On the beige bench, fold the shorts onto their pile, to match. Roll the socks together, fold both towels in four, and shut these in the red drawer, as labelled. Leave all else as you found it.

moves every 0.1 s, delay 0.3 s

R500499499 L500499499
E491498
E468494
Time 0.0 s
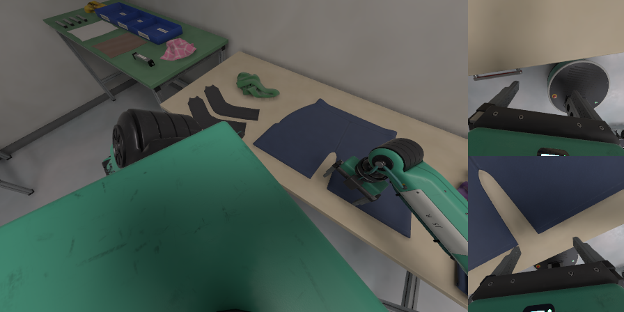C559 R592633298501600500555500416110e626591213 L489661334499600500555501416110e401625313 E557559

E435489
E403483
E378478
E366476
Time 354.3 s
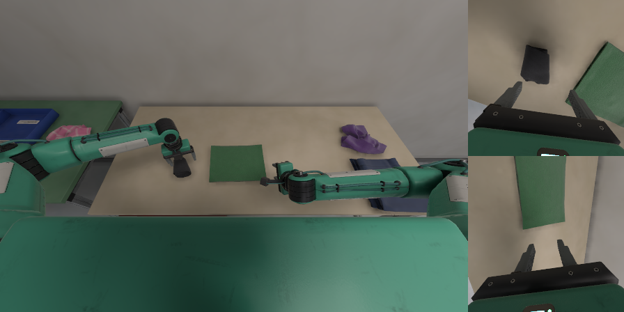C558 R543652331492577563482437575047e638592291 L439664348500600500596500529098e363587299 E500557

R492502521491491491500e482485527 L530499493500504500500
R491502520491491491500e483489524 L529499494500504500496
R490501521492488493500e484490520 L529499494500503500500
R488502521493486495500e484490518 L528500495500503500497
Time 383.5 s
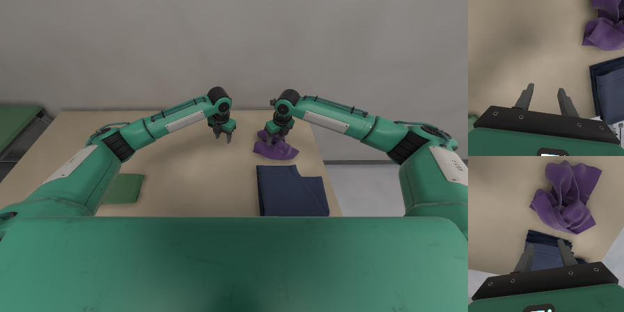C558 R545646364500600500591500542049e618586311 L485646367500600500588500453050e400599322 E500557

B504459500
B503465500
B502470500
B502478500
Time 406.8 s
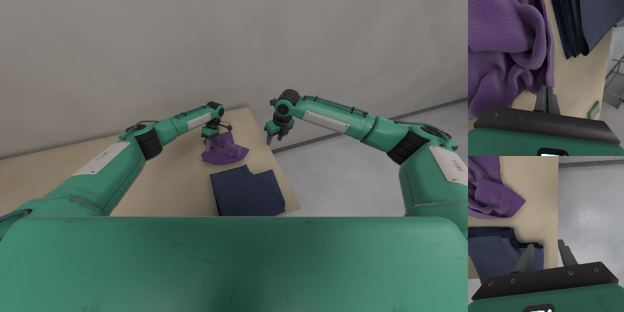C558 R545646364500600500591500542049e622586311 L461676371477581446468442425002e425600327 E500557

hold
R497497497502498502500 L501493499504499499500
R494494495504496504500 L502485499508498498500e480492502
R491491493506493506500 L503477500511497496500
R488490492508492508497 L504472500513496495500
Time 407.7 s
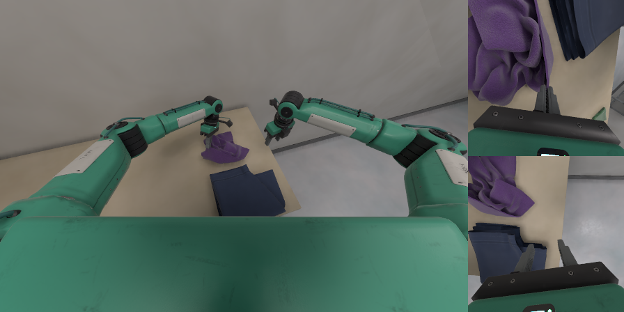C558 R542643362491599508586504551046e626586308 L464667372483590460468456416002e412596326 E500557

R489490492507492508500 L500466501509493495500
R489490492507492508500 L499463501508492494500
R490491492507492507500 L497463501507491494500e482486497
R490490493507492507500 L496463501507491495500
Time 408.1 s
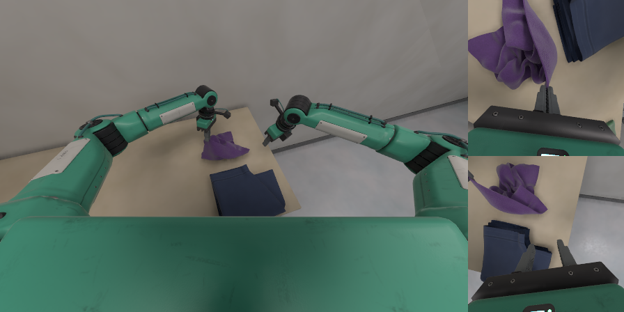C558 R537639359477596518578507562046e631586303 L465653373492597478473477407002e400592324 E500557

R490490493507493508500 L496463501507491495500
R490491492507493508500 L496463501507491495500
R491491492507493507500 L496463501506492495500
R491491492507493506500 L496462500504492495500
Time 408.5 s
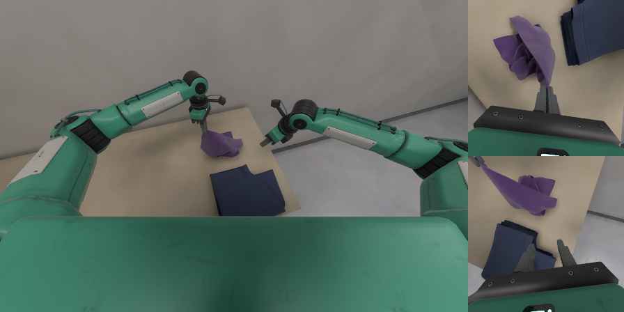C558 R533635356464590524569508572046e634587299 L464636374502599490484490402002e391586322 E500557

R491491493506493506500 L496463499502493495500
R491491493505494506500 L495464500501493496500
R492491493506494506500 L496463499501493496500
R492491492506494506500 L495463498500493496500
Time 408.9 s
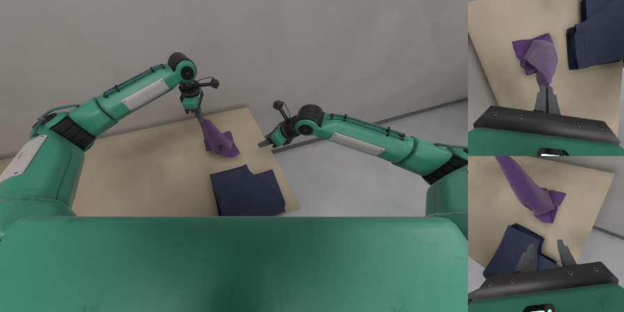C558 R529631353452583529560507580046e638588294 L462620375510599499496499400002e385582320 E500557

R492492492506494506500 L495464498500493495500
R492492493506494506500 L495463499500493495500
R492492493506494506500 L494463499500493496500e495485500
R493492493505494506500 L494464499500493496500e495484500
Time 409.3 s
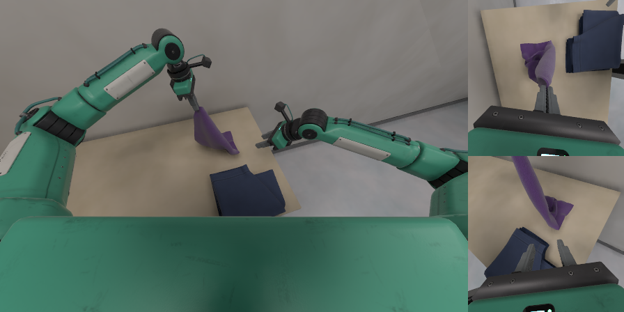C558 R525627350442576531551505586046e640588291 L461604375516599502507501400002e382577319 E500557

R494493495504495505500 L495472498500495496500
R496495496503497503500 L497481498501497497500
R498497497502498502500 L498490499501498499500
L499496499500499500500
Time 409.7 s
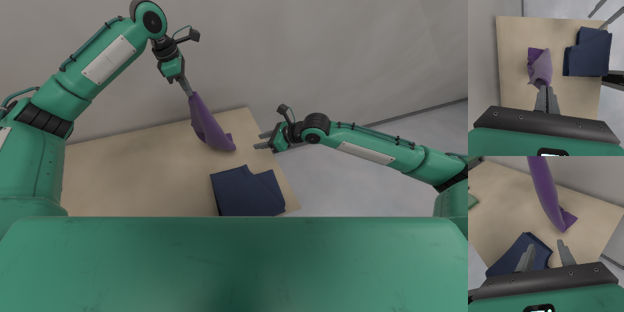C558 R522624348433567531543501590046e642588288 L458588375523597504517500402002e379570319 E500557

R500499499500500500500
hold
hold
hold
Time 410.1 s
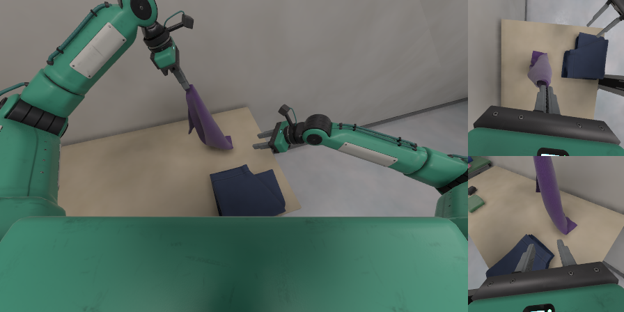C558 R521623347429564531540500592046e642588287 L457583375525597505520500402002e378568319 E500557

hold
hold
hold
hold
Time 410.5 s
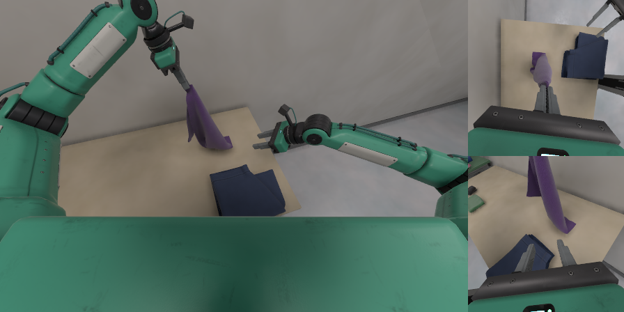C558 R521623347430564531540500592046e642588287 L457583375525597505520500402002e378568319 E500557

hold
hold
hold
hold
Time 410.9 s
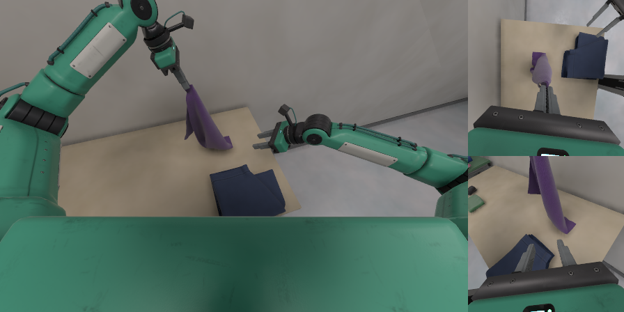C558 R521623347430564531540500592046e642588287 L457583375525597505520500402002e378568319 E500557

hold
hold
hold
hold
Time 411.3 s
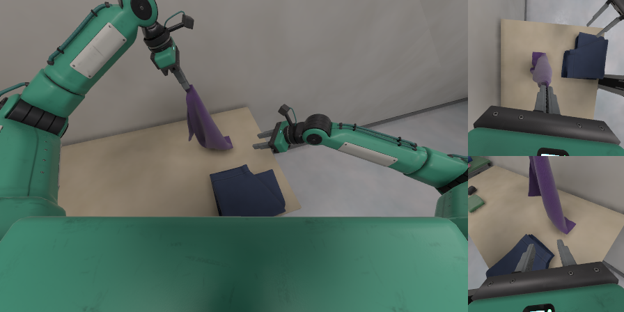C558 R521623347430564531540500592046e642588287 L457583375525597505520500402002e378568319 E500557

hold
hold
hold
hold
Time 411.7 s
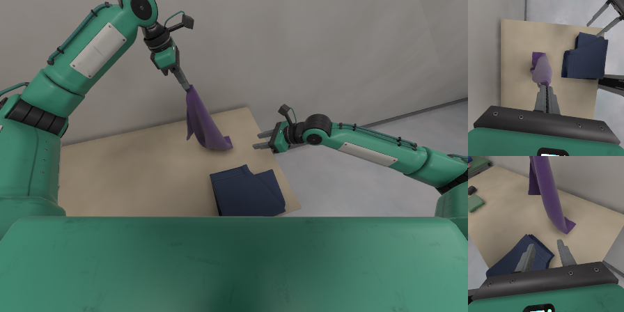C558 R521623347430564531540500592046e642588287 L457583375525597505520500402002e378568319 E500557

hold
hold
hold
B499502501
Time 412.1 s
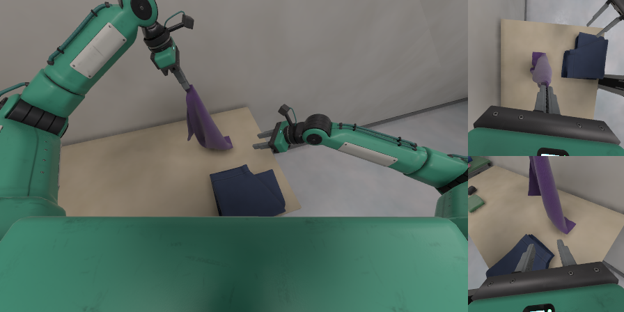C558 R521623347430564531540500592046e642588287 L457583375525597505520500402002e378568319 E500557

B496509506
B491520513
B486531519
R493498497 B481540526
B477547531
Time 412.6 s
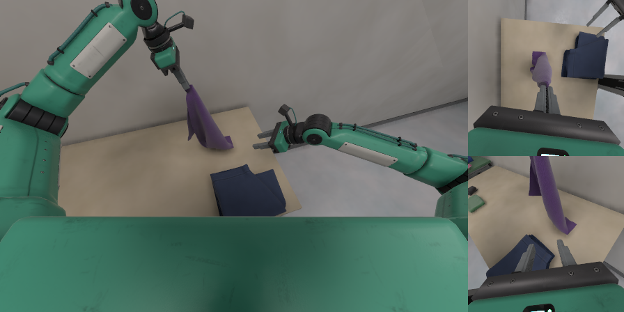C558 R521623347430564530540500592046e640588287 L457583375525597505520500402002e376568318 E500557

B474552535
B472556537
B472558538
B472557538
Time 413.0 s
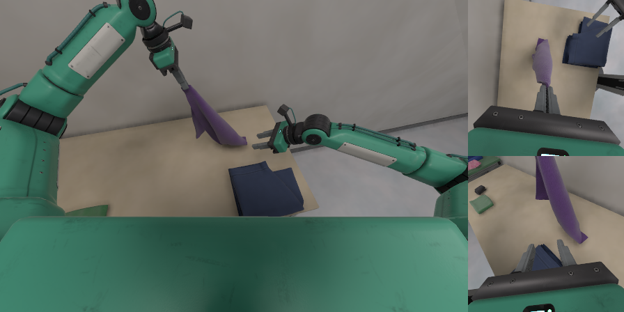C558 R520623347430564530540500592046e642588287 L457583375525597505520500402002e377568318 E500557

B474553536
B477546531
B480541527
B486530520
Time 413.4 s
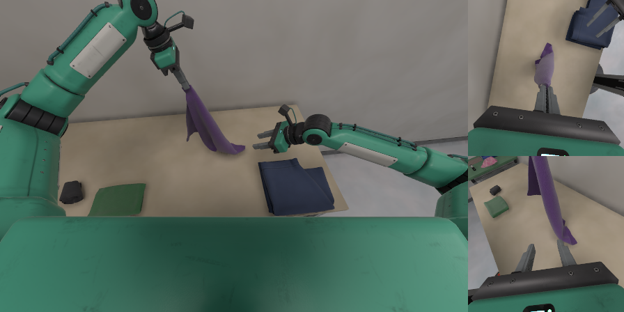C558 R521623347430564530540500592046e642588287 L457583375525597505520500402002e378568319 E500557

B491520514
B496509506
hold
hold
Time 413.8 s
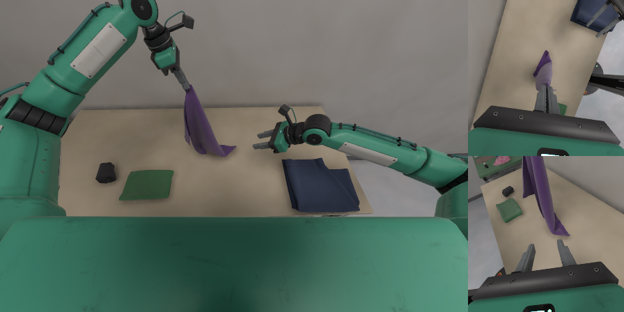C558 R522623347430565531540500592046e644588288 L458583375526596505520500402002e380568320 E500557

hold
hold
hold
hold
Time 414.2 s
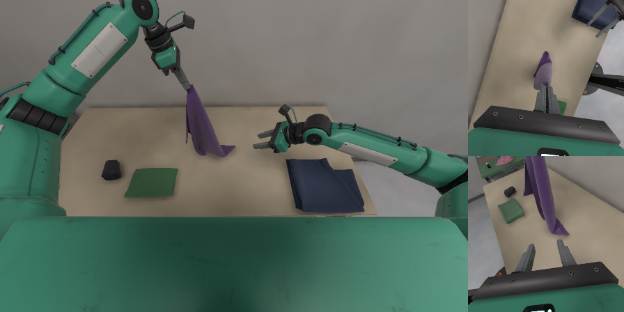C558 R521623347430564531540500592046e642588287 L458583375525597505520500402002e378568319 E500557

L501499499
hold
hold
hold
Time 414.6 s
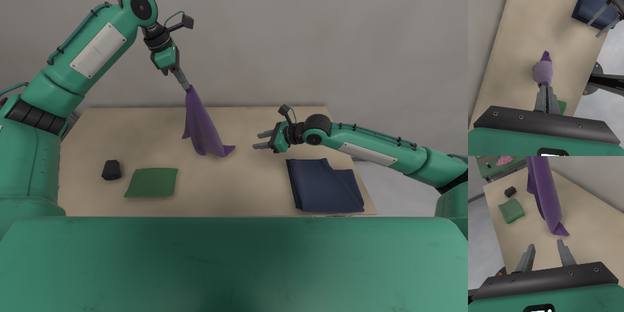C558 R521623347430564531540500592046e642588287 L457583375525597505520500402002e379568319 E500557

hold
hold
hold
R504497500500498500500 L501494498500503501500
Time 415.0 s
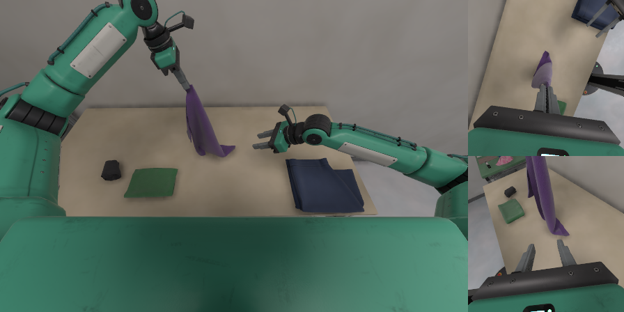C558 R521623347430564531540500592046e642588287 L458583375525597505520500402002e378568319 E500557

R508495501500496500500 L503488497500507502500e504485505
R512493503500495500500 L505482495501511503500e506476507
R514491504500494500500 L505478495501513504500e507472507
R515490504500493500500 L506478494500514504500e507471507
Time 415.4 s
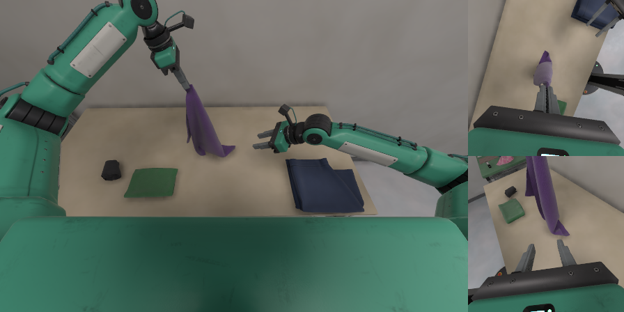C558 R522623347429564530539500592046e643588287 L458582375525597505518500402002e379568319 E500557

R514491505500492500500e502495499 L506479494500515504500e508470505
R512491505500492500500e501496500 L505480494501515504500e509472503
R511491505500493500500e501496501 L504480494501515504500e508472503
R509492504500493500500 L504482493500515504500e508474502
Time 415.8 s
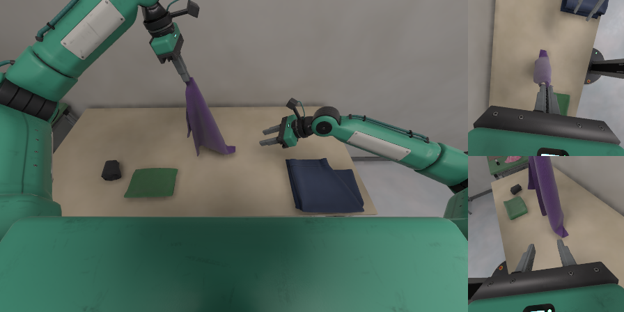C558 R528619349427564523530500595046e645583285 L460574373520598501499501400002e381556322 E500557

R507491505500492500500 L504483493500515504500e509474502
R505491506500492500500 L505485494501515504500e509475501
R503492506500493500500 L504487494501515503500e508476500
R501493505500493500500 L504488493501515503500e506478498
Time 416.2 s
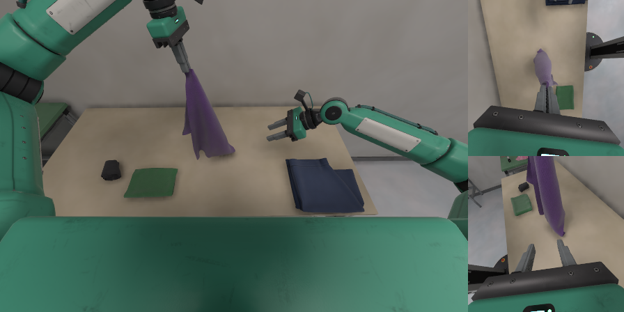C558 R533616352425564514519500598046e646581285 L462566371514599498477501403002e384543323 E500557

R499492506500492500500 L504489492502515502500e505479497
R498493507500492500500 L504490492503515502500e504482497
R497492507501492501500 L503490492503514501500e504486498
R497492507500492501500 L504491491502514501500
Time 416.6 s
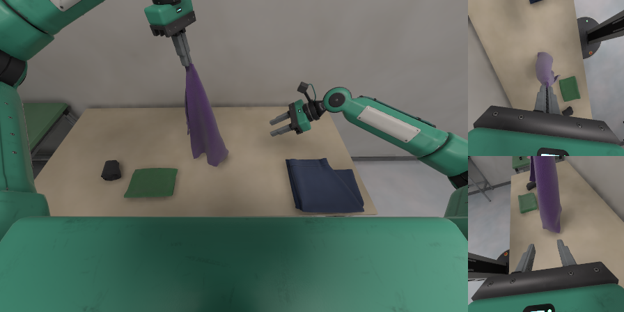C558 R534613355424564505507500600046e644581288 L465560369508600496455500411002e386533322 E500557

R497493507500492500500 L504491491502515502500
R497493508500492500500 L504491491503516502500e504491499
R496493508500492501500 L503492490503515501500e501485495
R496493509500492500500 L503492489503515501500e501488496
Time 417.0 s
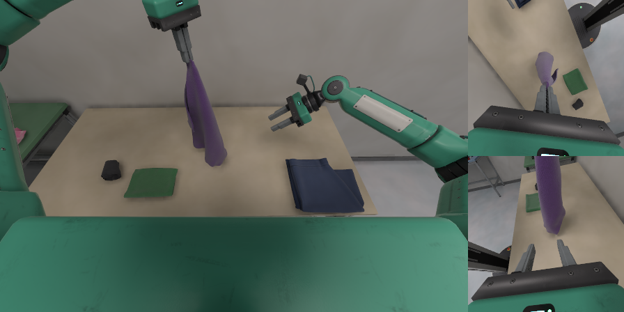C558 R534609358423563495494500600046e640582293 L467556366505600499437502423002e387526321 E500557

R495493508500492500500 L503492489503515501500
R495493508500492500500 L503493490502515502500
R495493509500492501500 L503493490502515502500
R495494508500493501500 L504494490503515501500
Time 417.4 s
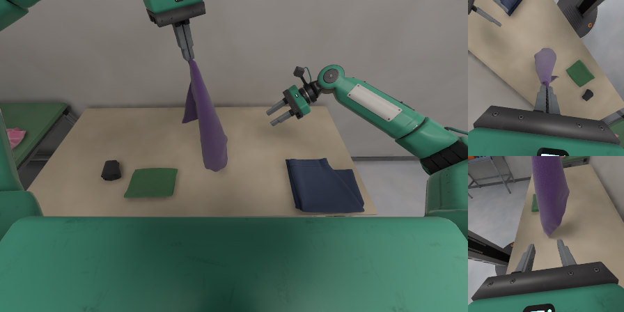C558 R533607363424563486482501598046e635583300 L469553362502600503420503440002e388521319 E500557

R495494507500493500500 L504494489503515501500
R495493506501492500500 L504494489502515502500e502497500
R494494506501492500500 L503495489502515502500e502490497
R494494506500492500500 L504497490503515502500e500487494
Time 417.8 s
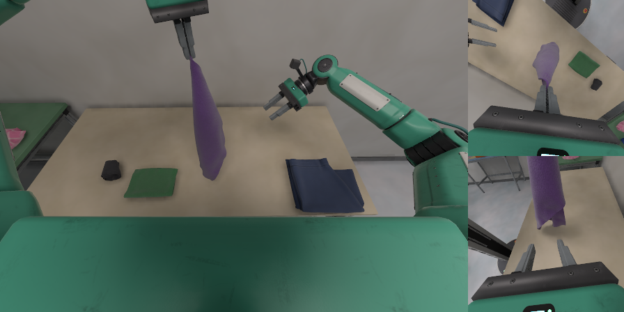C558 R531604367425562476470501596046e629583306 L471550358501600507409503460002e388520319 E500557

R495494505500492501500 L504497491503515501500e501491496
R495495503500492501500 L504497491502515501500
R495495503500492500500 L504497491502515501500
R494495503500493500500 L504499491502515500500
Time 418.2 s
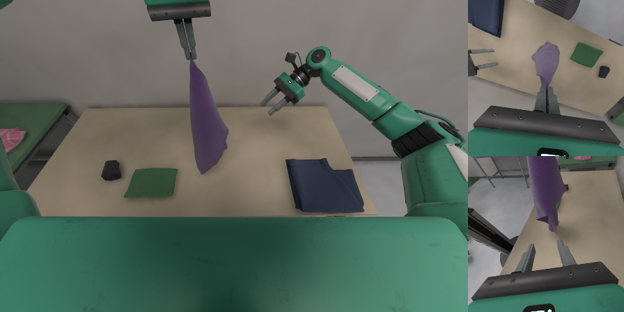C558 R528602370429562468459500591046e622582313 L473549354500599511402502481002e389516317 E500557

R494495502499493501500 L505499492502515499500
R494495501499493501500 L505499492501515499500
R494495502500493501500 L505500491501515499500
R494495502500493500500 L505499492501515499500e499503501
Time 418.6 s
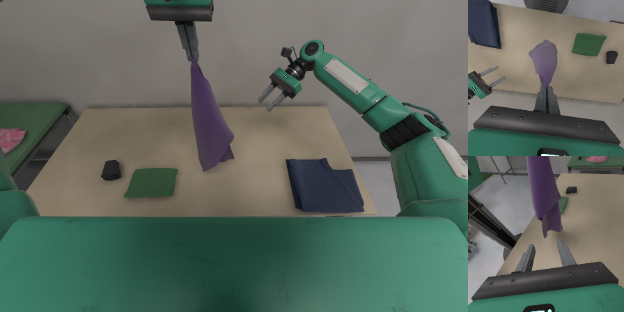C558 R526600372432561459448500586046e615581318 L475548351501599514400500505002e388516317 E500557

R493495502499493500500 L505499492501515499500
R493495502499493501500 L505499491501515499500
R492496501499493501500 L505499492501515499500
R492496501500494500500 L505499492501515499500
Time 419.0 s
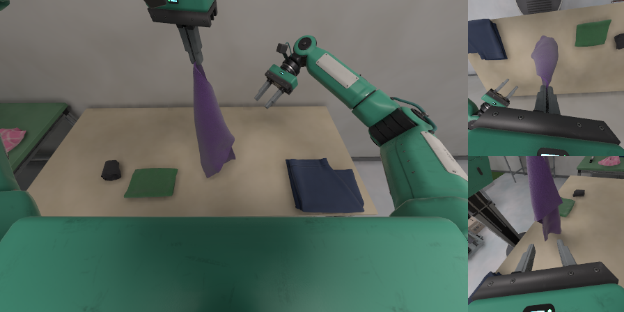C558 R524598373437560451439500579046e609580322 L477548348506599515404501527002e388518317 E500557

R492496501500494500500e481493511 L505499492501515499500
R492496501499493501500e480492510 L505499492502515499500
R491495501499493501500 L505499492502516499500
R491496501500493501500 L505499492501515498500
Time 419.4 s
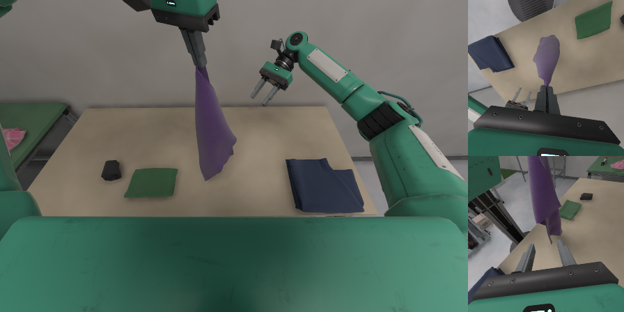C558 R521597375442559444431501573046e601578327 L480548345511598515413502549002e387520318 E500557

R491497500500493501500 L506499492501515498500e500505502
R491496500499493500500 L505499492501515499500e501504502
R491495499499493500500 L505499492501515499500e501507503
R490496499500493501500 L506499492501516499500e502508504
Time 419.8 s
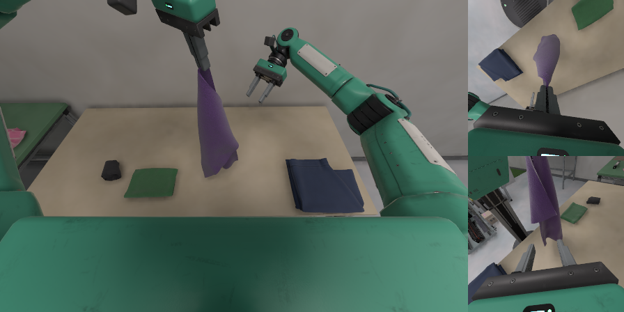C558 R517595376447557437424500565046e594576330 L482548342516598514426502568002e387523319 E500557

R490497499500494501500 L506499492501516499500e502506503
R489497498499493501500e477486507 L506499492501515499500e502507504
R490497498499493501500e479478507 L505499493501514499500e504513507
R493497499500495500500e482480506 L504499494501512499500e504513507
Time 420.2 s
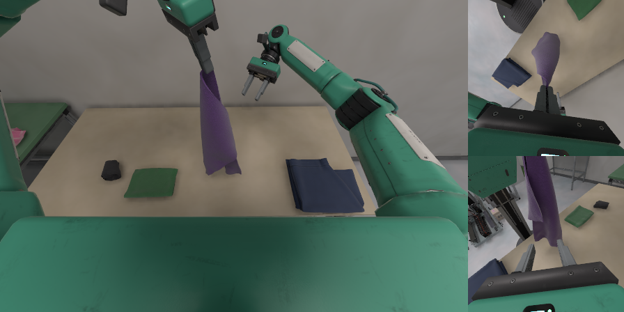C558 R513594376454556431417500556046e585573333 L485548339520597512444501583002e387524320 E500557

R496498499500497500500e487488503 L502500496501508499500
R498498498e491494502 L502499497501504500500
Re495496501
hold
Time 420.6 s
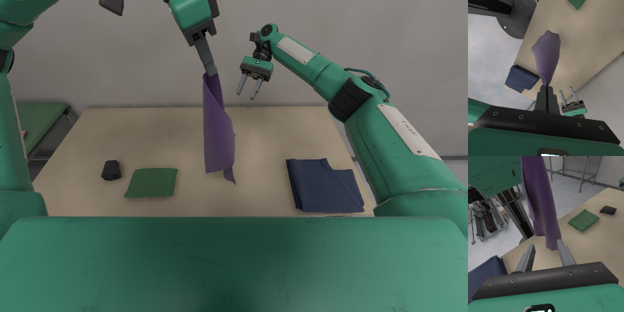C558 R509593377460555426412500548046e578567336 L487548337524597509463501593002e389528322 E500557

hold
hold
hold
hold
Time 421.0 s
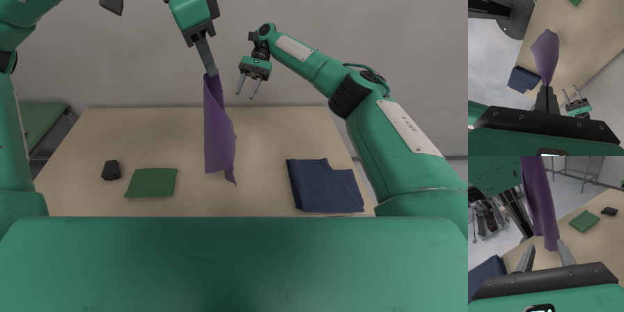C558 R508593377461554426412500547046e577564336 L487548336524597509466500594002e389528322 E500557

hold
hold
hold
hold
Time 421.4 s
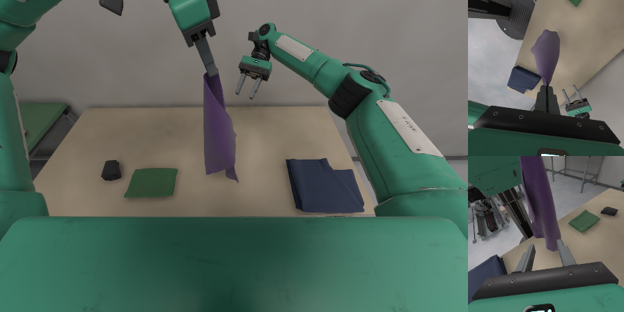C558 R508593377461554426412500547046e577564336 L487548336524597509466500594002e389528322 E500557

hold
hold
hold
hold
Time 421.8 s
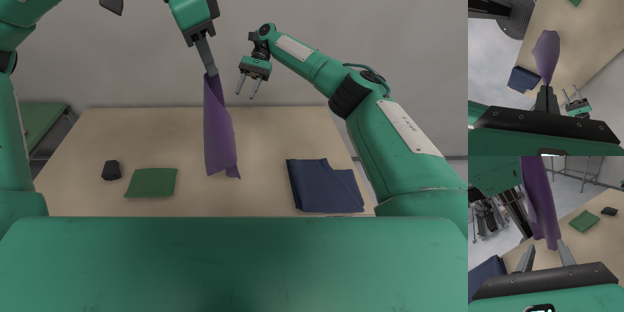C558 R508593377461554426412500547046e577564336 L487548336524597509466500594002e389528322 E500557

hold
hold
hold
hold
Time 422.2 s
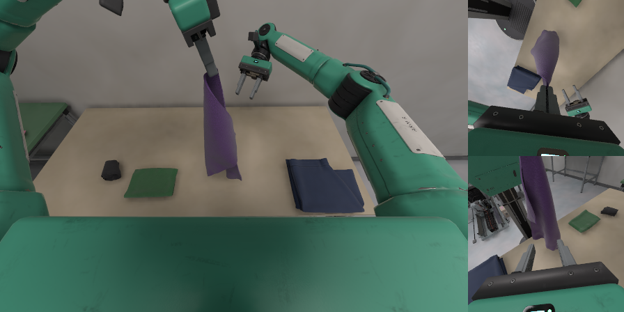C558 R508593377461554426412500547046e577564336 L487548336524597509466500594002e389528322 E500557

hold
hold
hold
hold
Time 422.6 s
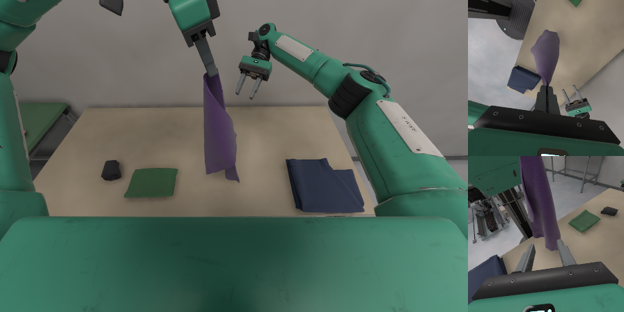C558 R508593377461554426412500547046e577564336 L487548336524597509466500594002e389528322 E500557

hold
hold
hold
hold
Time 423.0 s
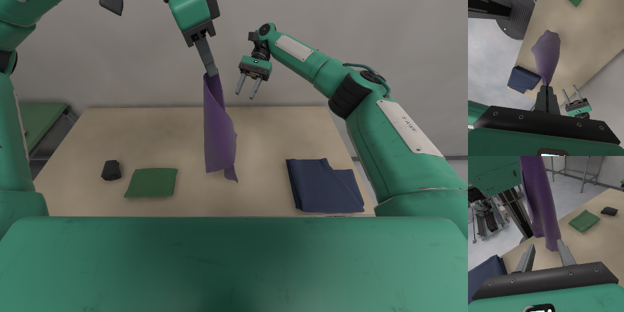C558 R508593377461554426412500547046e577564336 L487548336524597509466500594002e389528322 E500557

hold
hold
hold
hold
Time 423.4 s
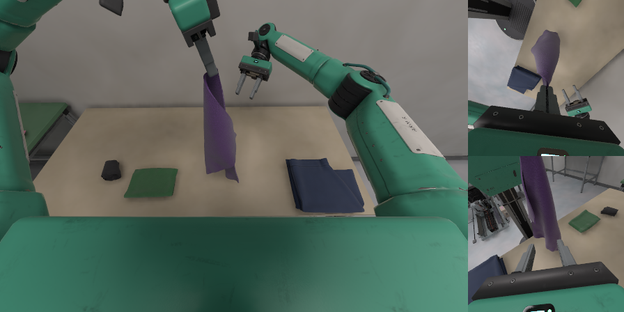C558 R508593377461554426412500547046e577564336 L487548336524597509466500594002e389528322 E500557

hold
hold
hold
R498502491500497499497
